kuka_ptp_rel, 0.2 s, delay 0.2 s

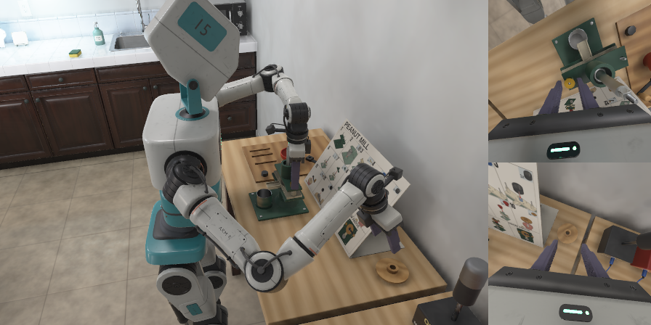R joints 62 51 -33 93 -111 99 6, 572 -333 181, 39 16 -91, 36 -93 0, 60. L joints 103 12 -91 99 -78 90 -102, 388 -10 148, 1 1 -100, 15 99 1, 39. Torso joints 391. Base. Camera 171 -1033 924, 4 83 -56, 100 -7 -3

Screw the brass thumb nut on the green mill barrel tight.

R: PTP_REL {A1 -0.38, A2 0.09, A3 0.00, A4 0.10, A5 -0.07, A6 -0.33, A7 -0.03}
L: PTP_REL {A1 1.52, A2 0.15, A3 -2.04, A4 0.37, A5 1.14, A6 -2.19, A7 23.42}
SET_torso({t1 2.5})
